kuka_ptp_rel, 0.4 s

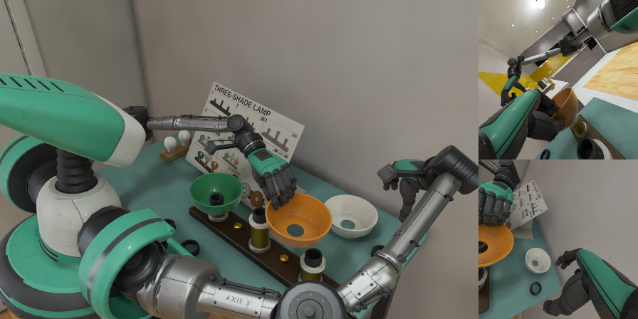R joints 118 74 -86 71 120 -80 -44, 540 -432 272, 11 11 -99, 70 70 15, 72, tips 15 3 124, 24 90 126, 6 90 125, -10 40 66, -21 39 59. L joints 93 16 -79 86 133 -47 -56, 422 -197 194, -11 -51 -86, 26 82 -52, 0, tips 16 -42 123, 21 -55 125, 2 -52 124, -12 -56 120, -27 -63 109. Torso joints 225. Base. Camera -140 -652 823, 57 59 -57, 71 -70 -1

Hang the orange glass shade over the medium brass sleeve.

R: PTP_REL {A1 0.08, A2 -0.06, A3 0.02, A4 0.01, A5 -0.05, A6 -0.04, A7 0.09}
R: GRIP(72.2)
L: PTP_REL {A1 0.19, A2 -7.48, A3 -2.00, A4 -5.87, A5 -1.35, A6 3.54, A7 0.49}
L: SET_thumb({thumb_x -1.1, thumb_y 0.6, thumb_z 0.6})
L: SET_index({index_x 0.0, index_y 0.9, index_z -1.0})
